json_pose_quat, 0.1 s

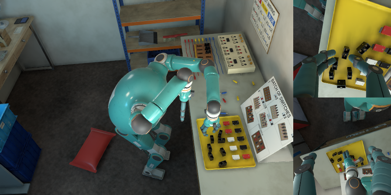R 320 -190 1153, 0 0 -100, 0 100 0, 126, tips 0 -75 146, 12 74 147, -12 74 147. L 460 -149 907, -2 0 -100, 87 50 -1, 32, tips 0 25 146, 12 -24 146, -12 -24 146. Base. Camera 484 -1022 2188, -28 62 -74, 95 28 -12
{"right": {"position": [0.320, -0.190, 1.153], "rotation": [0.000, 0.000, 1.000, 0.000], "gripper": 0.126, "thumb": [0.000, -0.075, 0.146], "index": [0.012, 0.074, 0.147], "middle": [-0.012, 0.074, 0.147]}, "left": {"position": [0.460, -0.149, 0.907], "rotation": [0.008, -0.501, -0.865, 0.003], "gripper": 0.032, "thumb": [0.000, 0.025, 0.146], "index": [0.012, -0.024, 0.146], "middle": [-0.012, -0.024, 0.146]}, "base": [0.000, 0.000, 0.000]}

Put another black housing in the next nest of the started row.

{"left": {"position": [0.469, -0.199, 0.906], "rotation": [0.002, -0.535, -0.845, 0.005], "thumb": [0.000, 0.025, 0.145]}}
